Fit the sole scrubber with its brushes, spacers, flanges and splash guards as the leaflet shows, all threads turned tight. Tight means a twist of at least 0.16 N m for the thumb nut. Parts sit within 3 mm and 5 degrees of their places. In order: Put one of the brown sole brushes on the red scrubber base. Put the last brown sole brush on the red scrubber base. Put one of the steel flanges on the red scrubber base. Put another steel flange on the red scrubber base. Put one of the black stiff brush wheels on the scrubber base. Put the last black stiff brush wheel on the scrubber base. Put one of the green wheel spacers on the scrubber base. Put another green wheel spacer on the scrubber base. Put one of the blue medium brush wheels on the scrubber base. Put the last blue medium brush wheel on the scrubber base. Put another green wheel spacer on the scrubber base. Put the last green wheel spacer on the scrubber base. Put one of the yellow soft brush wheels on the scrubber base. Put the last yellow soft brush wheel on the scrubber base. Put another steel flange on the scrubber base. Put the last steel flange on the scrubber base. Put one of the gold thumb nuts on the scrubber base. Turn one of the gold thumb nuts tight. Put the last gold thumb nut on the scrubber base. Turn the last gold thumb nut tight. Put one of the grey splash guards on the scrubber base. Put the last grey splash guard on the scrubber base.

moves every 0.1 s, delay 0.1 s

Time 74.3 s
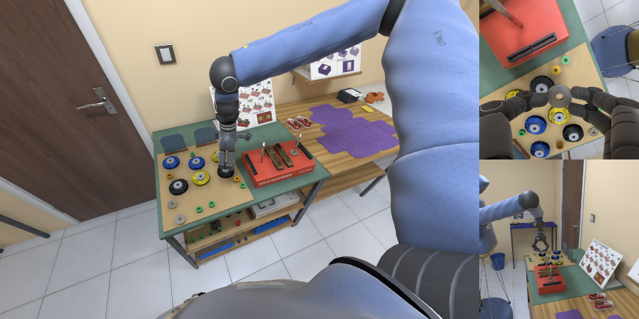C548 R492635369499600500486499401033t500471659i515527660m485526660e594510370 E488547

R534478517500481499500e537488482
R535477517501481500500
R537476519501482500500
R541477520500484499500
R541482520500489499500e533495480
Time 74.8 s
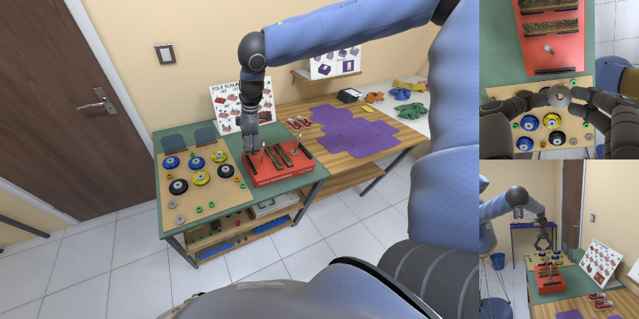C548 R511623379499600500521500402033t500471659i515527660m485526660e614504360 E488547

R536490518500494499500
R525500512500497499500
R513509506
R504510502
R500505500501500499500
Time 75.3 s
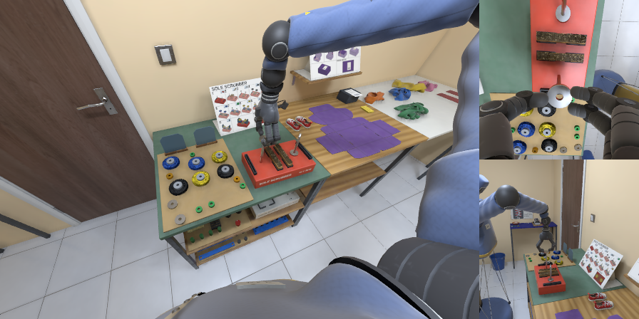C548 R527621387499600499532499405033t500471659i515527660m485526660e626504353 E488547

hold
hold
hold
R499500498
R498502498
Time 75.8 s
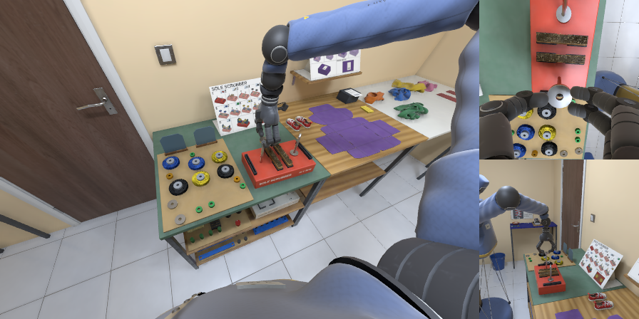C548 R528623387500600500532500405033t500471659i515527660m485526660e626505353 E488547

R498503498
R498504499
R499504499
R499504499
R499503498
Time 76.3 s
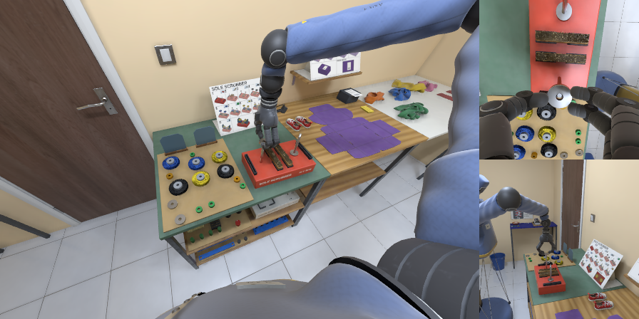C548 R527625387500600500532500405033t500471659i515527660m485526660e625506354 E488547

R499504498
R499504499
R499504499
R499504499
R499504499
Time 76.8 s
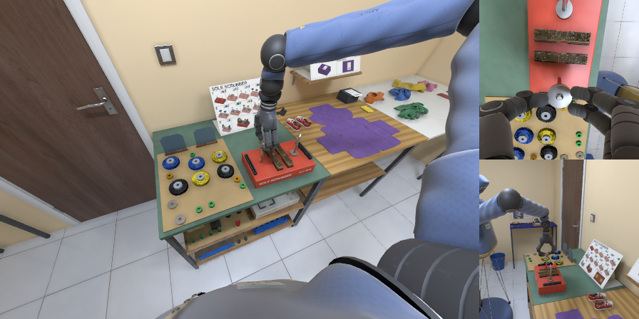C548 R527628387500600500532500405033t500471659i515527660m485526660e625508355 E488547

R499503499
R499503498e501502500
Re501502500
R499499499
hold
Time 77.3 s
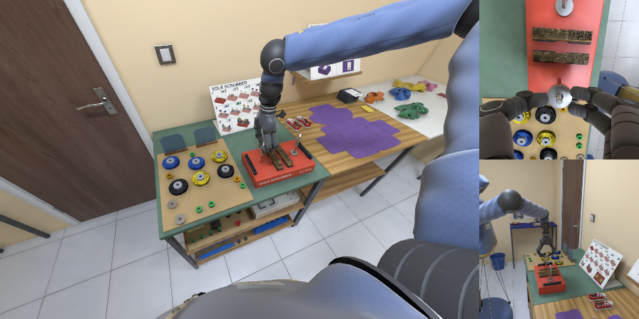C548 R527630387500600500532500405033t500471659i515527660m485526660e625509356 E488547

hold
R500506499499500502500
R500515499498500505500
R501521499497500510500
R501522500496500514500e535531487
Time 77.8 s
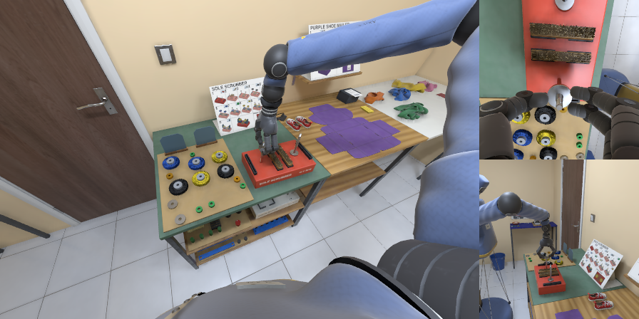C548 R527635387495600498532499405033t500471659i515527660m485526660e628512356 E488547

R502523500495500516500
R502522500495500515500
R502523499497500511500
R501524500498501507500
R499525500
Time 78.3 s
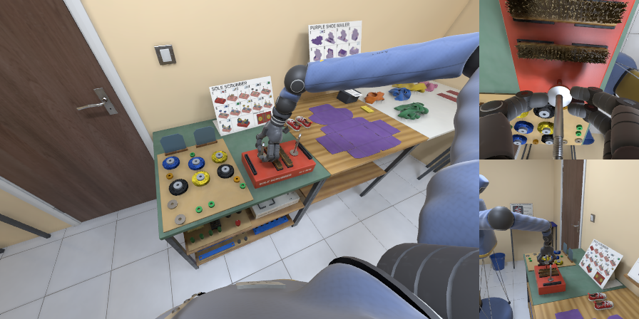C548 R527647387473596490532500405033t500471659i515527660m485526660e643528349 E488547

R499525499500500501500e500513503
R499518499
R499510499
hold
R500500499
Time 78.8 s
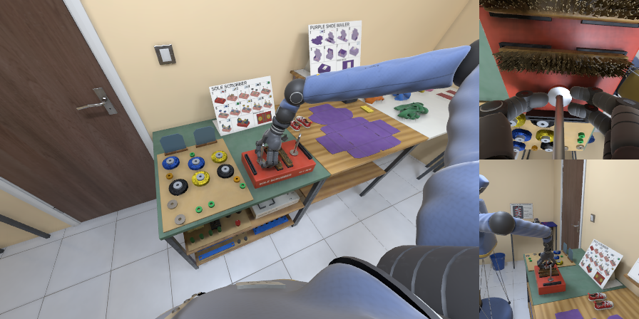C548 R527657387471595490532499405033t500471659i515527660m485526661e643534350 E488547

hold
hold
Rt500506498i500494498m500494497
R499497499t500502499i500498499m500498499
R499490499t500499500i500501500m500501500
R499480499t500498500i500503500m500503500
